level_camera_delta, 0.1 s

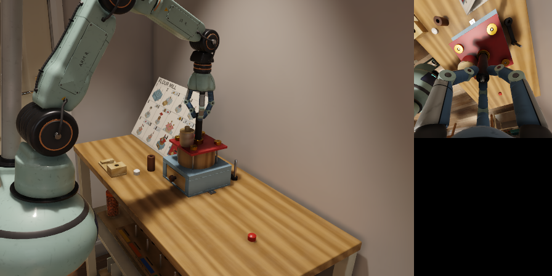R -6 386 1212, -2 100 -1, 92 1 -39, 18, tips 0 -17 146, 15 8 146, -15 9 146. Base. Camera 641, 2 36 93, 100 -5 0

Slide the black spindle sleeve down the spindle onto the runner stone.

R499500501500500500485t500513494i485490492m517492491 B500500500
